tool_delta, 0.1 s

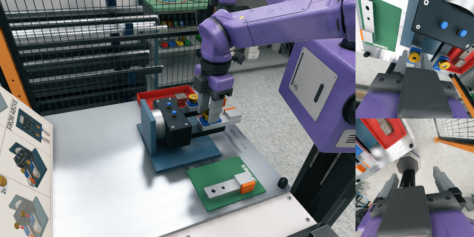R 154 268 839, 0 100 0, -4 0 100, 94. L 97 382 526, 0 100 0, -49 0 87, 38. Base. Camera 502, 3 61 79, 100 -5 0

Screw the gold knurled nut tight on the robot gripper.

R500500500 L501500500500500430500 B500500500
